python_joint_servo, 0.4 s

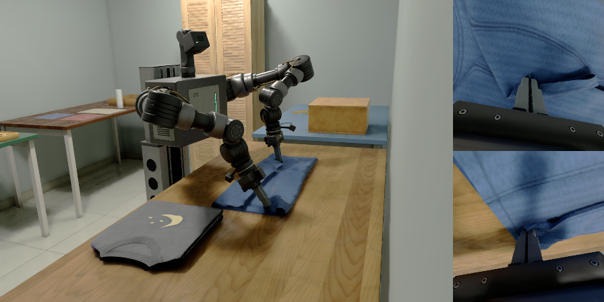R joints 100 44 -118 117 -50 -30 -36, 570 -267 28, 53 10 -84, -19 98 0, 1. L joints 108 22 -120 141 -68 -15 34, 389 198 33, 17 3 -98, 18 -98 0, 3. Torso joints 622. Base. Camera 1123 -1311 527, -54 80 -26, 83 55 -4
right.servo_j([1.748, 0.776, -2.054, 2.045, -0.880, -0.527, -0.621])
right.gripper.move(0.001)
left.servo_j([1.890, 0.387, -2.102, 2.454, -1.182, -0.258, 0.590])
left.gripper.move(0.003)
torso.move(0.622)
base.move(0.000, 0.000, 0.000)

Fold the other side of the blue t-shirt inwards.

right.gripper.move(0.000)
left.servo_j([1.886, 0.356, -2.122, 2.459, -1.218, -0.343, 0.641])
left.gripper.move(0.000)
